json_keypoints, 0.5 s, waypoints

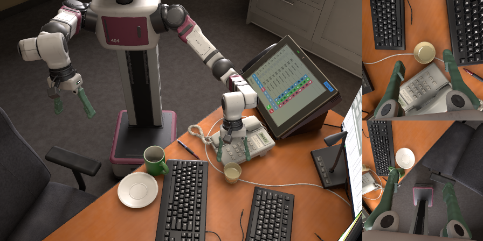R 612 -82 372, 23 9 -97, -26 -95 -15, 100. L 597 426 127, 41 9 -91, 0 -99 -11, 88. Camera 1286 256 1113, -66 -2 -75, -2 100 0
{"right": {"points": [583.7, -92.2, 487.8, 627.5, -24.6, 380.5, 596.0, -139.0, 362.7]}, "left": {"points": [547.4, 414.9, 235.9, 596.3, 372.7, 121.3, 596.7, 479.7, 132.6]}}

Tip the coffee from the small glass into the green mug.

{"right": {"points": [583.7, -92.3, 487.8, 627.5, -24.7, 380.5, 596.0, -139.1, 362.7]}, "left": {"points": [569.3, 420.0, 160.3, 619.5, 380.8, 46.6, 619.8, 481.8, 57.3]}}
